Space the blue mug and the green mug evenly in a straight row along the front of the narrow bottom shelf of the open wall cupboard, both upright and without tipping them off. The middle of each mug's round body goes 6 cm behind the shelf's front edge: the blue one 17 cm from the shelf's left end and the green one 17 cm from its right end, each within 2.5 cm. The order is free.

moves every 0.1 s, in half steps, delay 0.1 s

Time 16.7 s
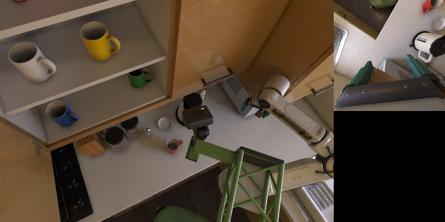C565 R610731359500600500406500533094e657689289

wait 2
Re502496501
R500502500e504492500
Re506488501
Re507486500
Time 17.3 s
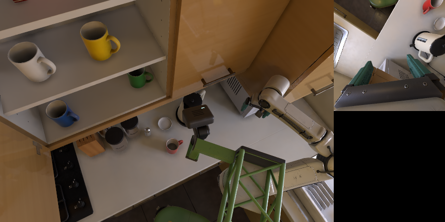C565 R610732359500600500406500533094e657688289

Re507482500
Re507482500
R500498500e506484501
Re506488501
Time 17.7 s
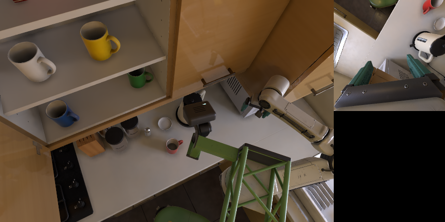C565 R610731359500600500406500533094e659684289

Re504490500
hold
hold
hold
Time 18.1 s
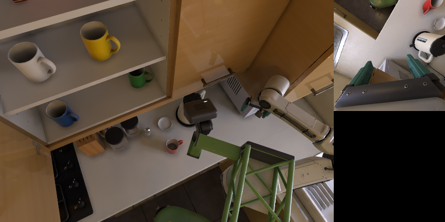C565 R610732359500600500406500533094e659683289

hold
hold
R470514496498496511500
R436530495498492522500
R409544493496490530500
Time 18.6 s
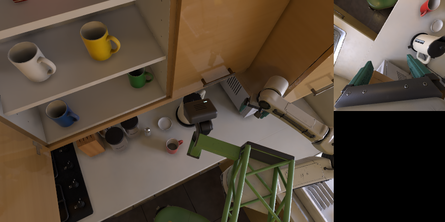C565 R604735359492600499405493531094e660687291

R397550490496488535500
R391550489497484536500e501566538
R392546487497482536500
R395540485497482536500
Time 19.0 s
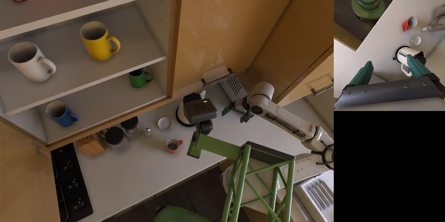C565 R582745357469595495407470521094e660700299

R396534483497480536500
R397530481500478535500
R398526479501478533500
R400524476500476532500e478572538
